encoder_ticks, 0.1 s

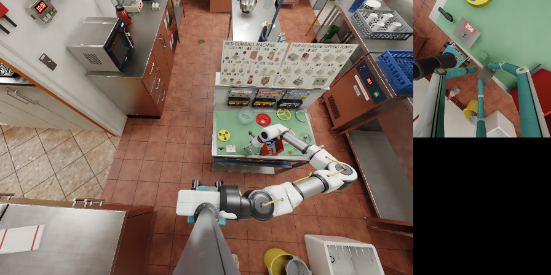R joints 93 74 -117 107 -86 64 -73, 397 -307 986, -4 18 -98, 23 -96 -18, 34, tips 0 -19 197, 24 9 199, -24 9 199. Torso joints 522. Base. Camera 34 -8 2024, 40 3 -92, 6 -100 -1
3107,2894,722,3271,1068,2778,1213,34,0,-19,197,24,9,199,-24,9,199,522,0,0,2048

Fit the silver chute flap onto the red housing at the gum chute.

3146,2923,711,3322,1009,2785,1519,19,0,-19,197,11,6,196,-11,6,195,523,0,0,2048
